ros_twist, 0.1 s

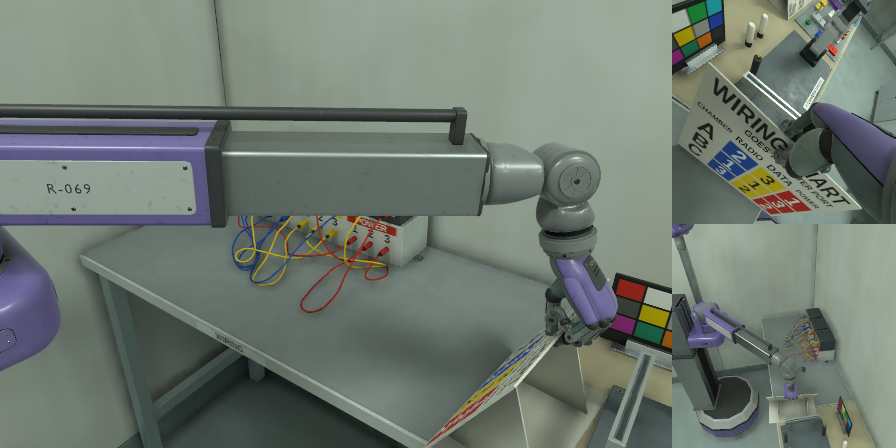R 624 -523 953, -5 37 -93, 13 -92 -37, 0, tips 15 43 121, 23 56 121, 6 54 124, -8 30 74, -17 31 65. Base. Camera 7 -732 1423, 62 64 -46, 71 -70 -2

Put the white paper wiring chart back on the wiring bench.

twist: {linear: {x: 0.000, y: 0.000, z: 0.000}, angular: {x: 0.00, y: 0.00, z: 0.00}}
gripper: {position: 0.000}
thumb: {thumb_x: 0.000, thumb_y: 0.000, thumb_z: 0.000}
index: {index_x: 0.000, index_y: 0.000, index_z: 0.000}
middle: {middle_x: 0.000, middle_y: 0.000, middle_z: 0.000}
ring: {ring_x: 0.001, ring_y: -0.003, ring_z: -0.009}
little: {little_x: 0.000, little_y: -0.007, little_z: -0.013}
cmd_vel: {linear: {x: 0.000, y: 0.000}, angular: {z: 0.00}}
